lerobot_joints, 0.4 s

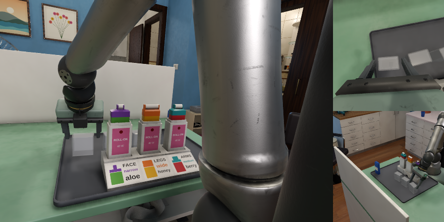R joints -80 7 -64 124 -23 30 -127, 497 87 68, 49 -16 -86, -31 -95 0, 74. Torso joints 317. Base. Camera -59 220 277, 76 -61 -22, -61 -79 9
{"j1.pos": -80.0, "j2.pos": 6.6, "j3.pos": -63.9, "j4.pos": 123.6, "j5.pos": -23.4, "j6.pos": 30.0, "j7.pos": -126.6, "grip.pos": 67, "t1.pos": 316.9, "forward.pos": 0.0, "left.pos": 0.0, "turn_left.pos": 0.0}

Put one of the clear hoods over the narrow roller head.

{"j1.pos": -80.4, "j2.pos": 8.9, "j3.pos": -65.3, "j4.pos": 124.6, "j5.pos": -19.9, "j6.pos": 27.4, "j7.pos": -129.1, "grip.pos": 67, "t1.pos": 317.5, "forward.pos": -0.1, "left.pos": -0.2, "turn_left.pos": 0.0}
